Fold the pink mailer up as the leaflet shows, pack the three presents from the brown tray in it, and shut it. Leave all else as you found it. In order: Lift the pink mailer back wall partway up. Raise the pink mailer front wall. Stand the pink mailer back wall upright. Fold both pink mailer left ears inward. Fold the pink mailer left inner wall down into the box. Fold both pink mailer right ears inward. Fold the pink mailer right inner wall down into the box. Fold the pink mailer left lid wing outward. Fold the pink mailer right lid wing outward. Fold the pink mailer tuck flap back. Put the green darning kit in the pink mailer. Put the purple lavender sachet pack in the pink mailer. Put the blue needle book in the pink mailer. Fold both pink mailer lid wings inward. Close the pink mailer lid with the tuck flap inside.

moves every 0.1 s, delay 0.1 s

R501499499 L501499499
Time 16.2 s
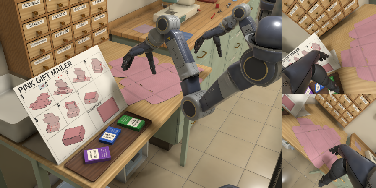C532 R582643570500600500409500541096t515488623i521606624m504606625r487607622l472604602e643653536 L501635514500600500591500458096t515512623i521394624m504394625r487393622l472396602e551640457

B499496498
B497486494
R501500500 B495473488
B493461482
B491452478
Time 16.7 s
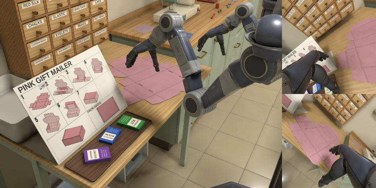C532 R591642580501600500410501544096t515488623i521606624m504606625r487607622l472604602e652653545 L508635526500600500589500455096t515512623i521394624m504394625r487393622l472396602e557640469

B489448476
B489447476
B490449477
B492456480
L498500497 B493466484
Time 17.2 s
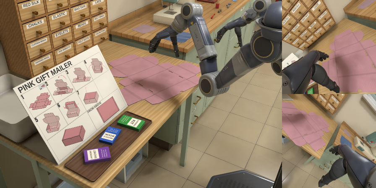C532 R620643606500600499415500552096t515488623i521606624m504606625r487607622l472604602e676653564 L533634560500600499585500448096t515512623i521394624m504394625r487393622l472396602e575640497

B495477489
B498490495
hold
hold
hold
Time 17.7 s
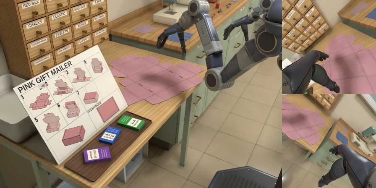C532 R625642610500600500416500554096t515488623i521606624m504606625r487607622l472604602e682653568 L537635566500600500584500446096t515512623i521394624m504394625r487393622l472396602e579640503

hold
hold
hold
hold
hold
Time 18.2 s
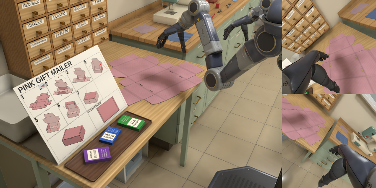C532 R626643611500600500416500554096t515488623i521606624m504606625r487607622l472604602e682653568 L538634566500600500584500446096t515512623i521394624m504394625r487393622l472396602e579640503

R500501498 L500501498
R501506499e500507501 L501506499e500507500
R501514499e501515503 L501514499e500515501
R500521499e500521500 L500521499e500521500
R500525499e496523493 L500525499e501523498
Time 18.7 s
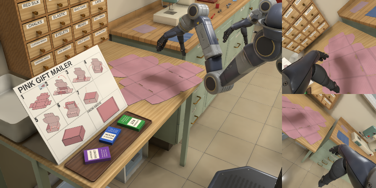C532 R626649611500600500416500554096t515488623i521606624m504606625r487607622l472604602e681659567 L538641566500600500584500446096t515512623i521394624m504394625r487393622l472396602e579646503

R501525499e495523491 L500525499e501523497
R501521498e499521498 L500520498e500520499
R500518498e501519503 L501518498e499520501
R500519499e501520502 L501519499e500520501
R501519499e501520502 L500519499e500520501
